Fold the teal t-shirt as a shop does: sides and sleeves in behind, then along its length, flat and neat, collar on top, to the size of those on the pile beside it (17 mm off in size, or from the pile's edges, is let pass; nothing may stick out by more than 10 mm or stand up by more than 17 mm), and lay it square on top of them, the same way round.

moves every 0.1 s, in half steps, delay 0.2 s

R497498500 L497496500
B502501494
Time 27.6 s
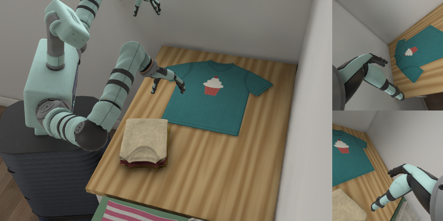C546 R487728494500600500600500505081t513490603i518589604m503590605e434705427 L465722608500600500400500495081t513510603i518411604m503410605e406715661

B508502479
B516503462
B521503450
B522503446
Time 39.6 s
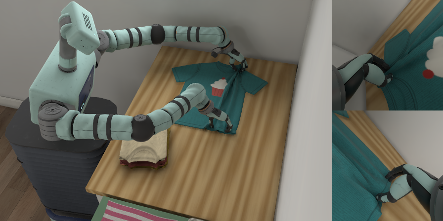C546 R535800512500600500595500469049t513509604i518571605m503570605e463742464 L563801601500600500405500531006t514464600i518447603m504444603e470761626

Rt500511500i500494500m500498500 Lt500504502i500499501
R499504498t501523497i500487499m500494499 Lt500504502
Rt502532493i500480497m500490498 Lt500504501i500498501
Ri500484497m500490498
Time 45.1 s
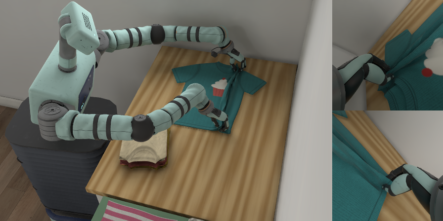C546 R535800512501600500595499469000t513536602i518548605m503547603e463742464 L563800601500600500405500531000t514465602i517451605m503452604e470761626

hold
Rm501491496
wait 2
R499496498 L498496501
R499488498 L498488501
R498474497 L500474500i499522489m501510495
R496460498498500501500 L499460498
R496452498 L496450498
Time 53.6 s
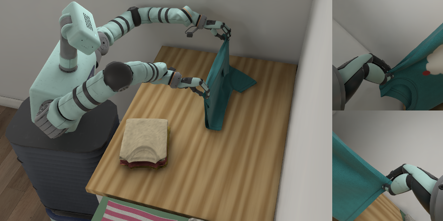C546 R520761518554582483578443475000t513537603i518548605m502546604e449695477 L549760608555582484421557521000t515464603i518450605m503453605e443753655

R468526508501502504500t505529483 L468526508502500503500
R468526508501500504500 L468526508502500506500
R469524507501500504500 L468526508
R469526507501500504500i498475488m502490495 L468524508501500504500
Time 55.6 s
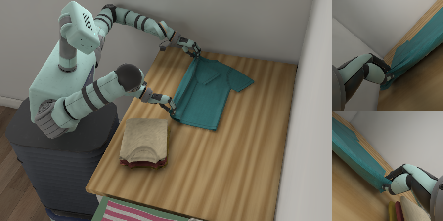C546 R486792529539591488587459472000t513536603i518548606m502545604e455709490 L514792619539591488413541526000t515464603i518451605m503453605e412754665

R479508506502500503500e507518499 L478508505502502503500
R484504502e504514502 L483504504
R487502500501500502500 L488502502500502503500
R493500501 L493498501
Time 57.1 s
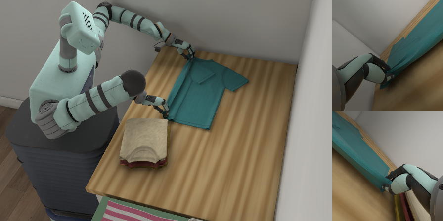C546 R479797532535593489588463472000t513536603i518548606m502545604e457715491 L508796621535593488412537528000t515464603i518450605m502453605e407752666

R493496501t500495500i499501499m501506500 L491494502t498505500i500500499m501496500
R491494502t500494501m500503500e503506498 L491494502t498507501i501500500m501497500
R491494502t499487501i499507499m500509500e505512496 L491496502t498514501i501493500m501491500
R492496499t500491501i500505500m500504501e503508498 L492496499t498509501i501496500m500496500
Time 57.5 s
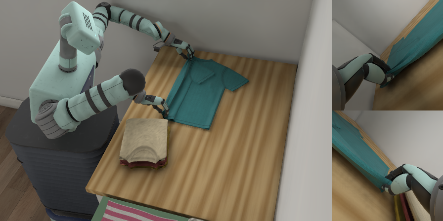C546 R478796532536593488588462472002t513534603i518548605m503548605e457715492 L507796622536593488412537529003t514467603i517450605m503451605e406752666

R492498499t500490501i500508501m500507501 L492496499t499509501i500493500m500493500
R493496501t500497500i500503500m500503500 L493496501t500503500i500498500m500498500
R493496501t500494500i500507500m500507500 L491496502t500506500i500493500m500493500
R493496501t500499500i500502500m500502500 L492494499t501502500i500498500m500498500
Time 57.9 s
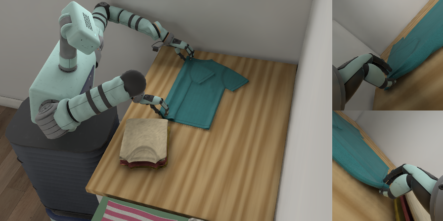C546 R477796533536593488588462472021t513522605i518555605m504555605e457716492 L506796622536593488412537529021t512478605i518444605m503444605e404752666

R493496501t500494500i500506500m500506500 L492494499t500506500i500493500m500494500
R493496501t500498500i500502500m500502500e503508498 L493496501t500502500i500498500m500498500
Rt500493500i500507500m500507500 L493496501t500507500i500493500m500493500
R496498498t500498500i500502500m500502500 L491494502t500502500i500498500m500498500
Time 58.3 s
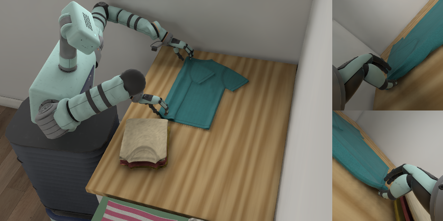C546 R476796533536593488588462472030t513518604i518561605m503561605e457715492 L504796623536593488412537529031t512482604i518438605m503439605e403752666

Rt500493500i500506500m500506500 L490494500t500507500i500494500m500494500
Rt500493500i500506500m500506500 L492496499t500506500i500494500m500494500
Ri500506500
Rm500503500 L497496500
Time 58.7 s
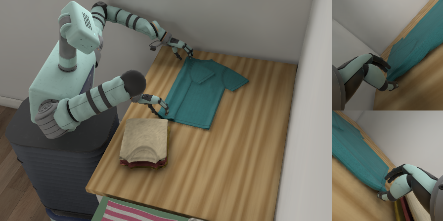C546 R475796533536593488588462472041t512513605i518566605m503566605e457716492 L503796623536593488412537529042t512488604i518433605m503433605e401751666

hold
hold
hold
R500486497501500502500i500499500 L499486498501498502500i500501500m500501500
R502476496502500506500i500500501e498480484 L500476497504498505500i499500500m500500501
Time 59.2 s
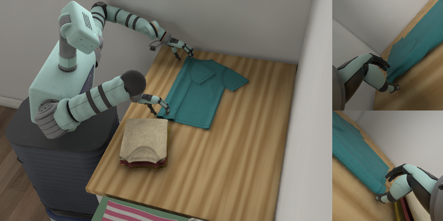C546 R475796533536593488588462472050t512508604i518570605m503570605e457716492 L503796623536593488412537529049t512491604i518429605m503429605e401751666

R503464495505500509500i500501500e495468478 L503464495503500507500m500500501
R505456496504500512500i500501500e488460472 L508454494503500510500m500499500
R511448494504500512500e483450470 L512448490504500512500m500500499
R515444493504500512500e486458463 L516444485504500512500
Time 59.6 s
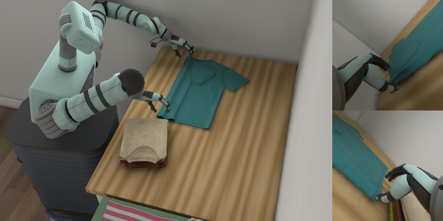C546 R476790533531595490590468471050t512508604i518571606m503570605e457712489 L504790623531594490410533529050t512492604i517430605m503429606e403747666

R519444492504500512500i500499500 L522442477504500512500
R522446490504500512500 L526444472504500512500
R525450490503500510500 L528448468503500510500
R527452489503500510500 L531452465503500510500
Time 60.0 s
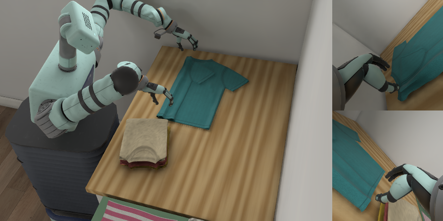C546 R480779532522597493593477470050t512508604i518571606m503570605e454702480 L508779619522597494407523530050t512492604i517430605m503429605e411736665

R527458489503500510500 L534458465503500510500
R531464488503500510500 L534462465503500510500
R534470488503500510500 L537468466505500509500
R534472485504500512500 L539472466505500509500
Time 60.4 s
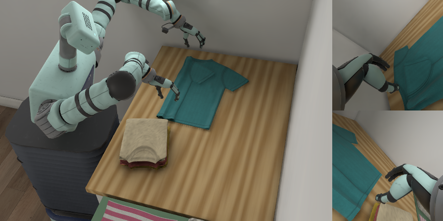C546 R486770529513599496594486470050t512508604i518570606m503570605e452699471 L515770612513599496406514530050t512492604i517430605m503429605e423724660

R534476485505500509500 L538476467503500510500e554454449
R533482487503500507500 L536480468503500510500e550464450
R528486490503500507500 L532484472503500507500e543474455
R522488490502500506500 L524488478502500503500
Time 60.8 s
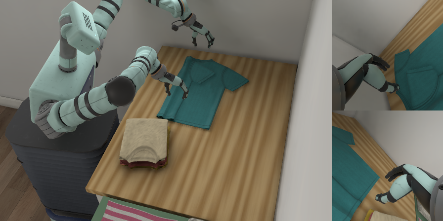C546 R494765527505600498595495470050t512508604i518570606m503570605e452699465 L524765605505600499405505531050t512492604i517430605m503429605e435713650

R515492493501500504500 L517492486501500502500
R509494495 L511492488501500502500
hold
R500498497 L500496497500500500500
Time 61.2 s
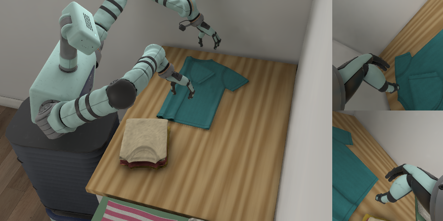C546 R499763525500600500595500469050t512508604i518570606m503570605e452701463 L530763601501600500405501531050t512492604i517430605m503429605e442708643

hold
L496496498
Rt500501500 L496496498t500499500
R505498496 L505498493500504500500i501501500m500501500
R511502494t500502500i500498500m500498500 L513500487500508500500t500498500i501502500m500502500
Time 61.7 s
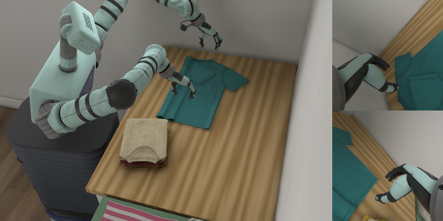C546 R500763525500600500595500469050t512508604i518570606m503570605e452701463 L531763601500600500405500531050t512492604i517430605m503429605e443708641

R519506492t500505500i500497500 L523504481500514500500t501495500i500503500
R527508489t500502500i500498500m500498500 L534508475500520500500t500498500i500502500m500502500
R533514487t500505500i500497500m500498500 L540514470500522500500t500495500i500503500
R534520488t501511499i500493499m500495499 L542518469500524500500t501490499i500507500m500504500
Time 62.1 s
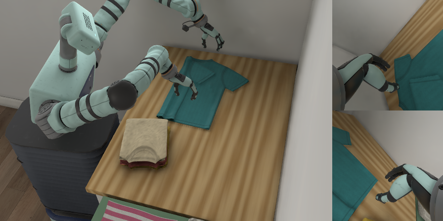C546 R503764524500600500595500469046t512510605i518569606m503569605e453702463 L534764598500600500407500537046t513490604i518431605m503431605e446708638

R534522488t500502500i500499500m500499500 L540522470500524500500t500499500i500501500m500501500
R531524488t500506499i500495499m500496499 L537524470500524497500t500495500i500505500m500503500
R527526489502500499500t500496500i500501500m500499500e508518501 L532522472500520497500t500504500i500499500m500501500e543560471
R522526490e514534499 L516514485499512498500t500503500i500499500e527552486
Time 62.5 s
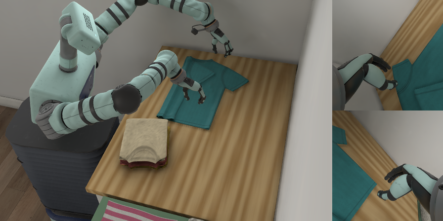C546 R511769522500600500595500469035t513518604i518564605m503566605e455707463 L544769592499600500415499553035t513483604i518436605m503434605e457713629

R513514494 L503504498e512522493
Le505504493
L494498499502500499500
hold
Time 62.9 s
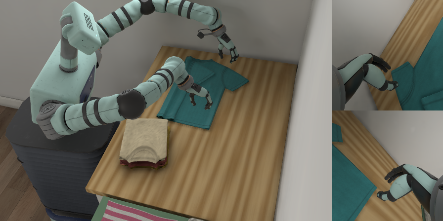C546 R516774520500600500595500469037t513515604i518564605m503564605e457712463 L549772588500600500421500561038t513486604i518435605m503435605e462721626

L496498498
L487498503499498498500
L475498507498496497500t500499500i500501500
Re501502502 L460500511498494494500m500501500e474482531
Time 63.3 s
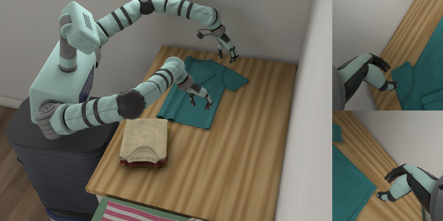C546 R516774520500600500595500469038t513514604i518565605m503565605e457712463 L549773589500600500421500562039t513486604i518435605m503435605e462721626

L450504514497492493500m500500501e464478539
L440506517494490492500m500501500e454476545
L435510521493488491500e449478546
L436510523493486491500
